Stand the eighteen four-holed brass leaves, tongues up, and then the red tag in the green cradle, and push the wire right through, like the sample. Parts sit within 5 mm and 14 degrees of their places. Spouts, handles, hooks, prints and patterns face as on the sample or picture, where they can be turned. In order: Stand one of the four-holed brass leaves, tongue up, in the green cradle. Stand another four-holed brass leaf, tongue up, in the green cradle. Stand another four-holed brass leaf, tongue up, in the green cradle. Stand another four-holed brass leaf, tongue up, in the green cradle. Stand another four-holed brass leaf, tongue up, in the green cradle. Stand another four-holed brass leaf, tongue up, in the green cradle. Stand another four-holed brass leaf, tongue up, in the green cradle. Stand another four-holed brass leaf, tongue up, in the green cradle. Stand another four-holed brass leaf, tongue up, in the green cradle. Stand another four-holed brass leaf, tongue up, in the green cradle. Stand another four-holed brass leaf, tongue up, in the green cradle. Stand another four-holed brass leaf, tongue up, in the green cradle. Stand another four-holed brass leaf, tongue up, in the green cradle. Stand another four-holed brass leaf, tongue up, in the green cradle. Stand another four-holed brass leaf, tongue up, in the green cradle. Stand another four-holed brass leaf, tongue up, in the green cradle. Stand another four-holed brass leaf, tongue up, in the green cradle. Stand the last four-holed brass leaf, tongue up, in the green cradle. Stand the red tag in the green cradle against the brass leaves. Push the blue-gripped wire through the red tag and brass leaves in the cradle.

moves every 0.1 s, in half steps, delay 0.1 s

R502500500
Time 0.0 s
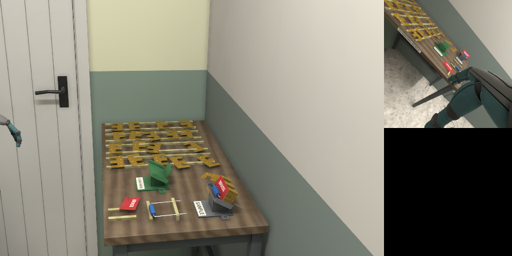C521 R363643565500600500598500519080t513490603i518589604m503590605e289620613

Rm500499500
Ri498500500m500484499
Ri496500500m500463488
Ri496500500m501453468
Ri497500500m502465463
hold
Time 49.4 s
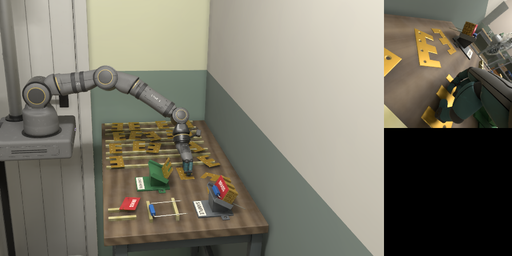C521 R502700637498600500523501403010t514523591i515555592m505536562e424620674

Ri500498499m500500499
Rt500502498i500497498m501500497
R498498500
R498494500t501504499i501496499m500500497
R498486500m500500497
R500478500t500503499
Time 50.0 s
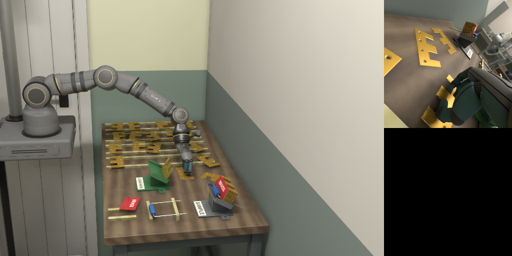C521 R502700637497600501523501403009t514523590i515554591m505536559e424619674

R500474500m500500497
R500472498
R500478498
R500482498t500504499i500496499m500501498
hold
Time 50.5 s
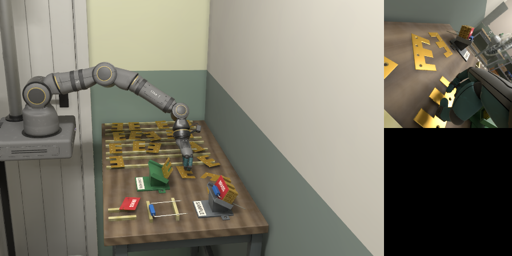C521 R502695637497600501523501403006t514525590i516551590m505536556e424616674

Rt500500501i499500502m500500507
Rt500502501i500497502
R500500500t500503501i500496501
Rt500504500i501495500
Rt500505500i501495499m500500501
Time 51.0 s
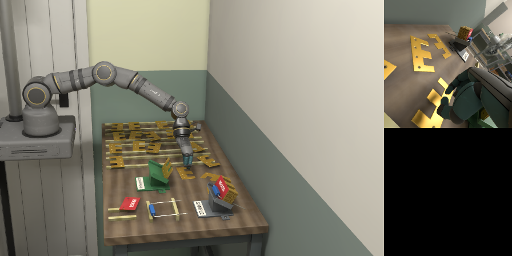C521 R502694637497600501523501403001t515528591i515547592m505536561e423616674

Rt500504500
Rt500504500
Rt500504500
Rt500500499
Rt500502498i500497498m500500499
Rm500500498
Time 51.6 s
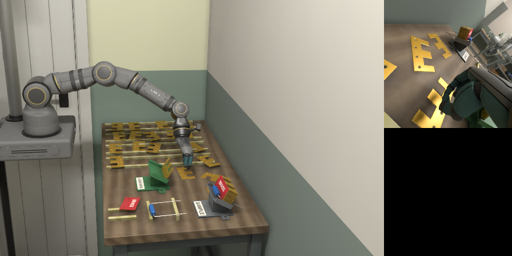C521 R502694637497600501523501403000t514533591i516543592m505536562e423616674

Rm500500497
hold
Rt501502499m500500498
Rm500500498
Rt500499500i500501500m500500499
Rt500492501i499510501m500500502
Rt499487500i498517501m500500502
Rt499487500i498516500
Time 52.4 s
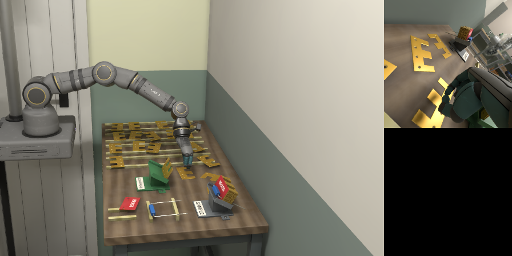C521 R502694637497600501523501403000t514529591i516548592m506536559e423616674

Rm500500503
Rt500496500
Ri500501500
hold
R500502500
R500508500
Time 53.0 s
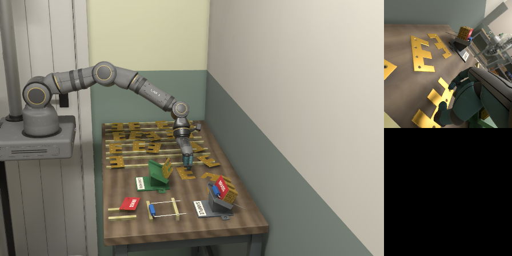C521 R502694637497600501523501403017t514519590i514561591m506536562e423616674

R502514500500498500500
R502520500
R502524500500496500500
R502526500
R500524500
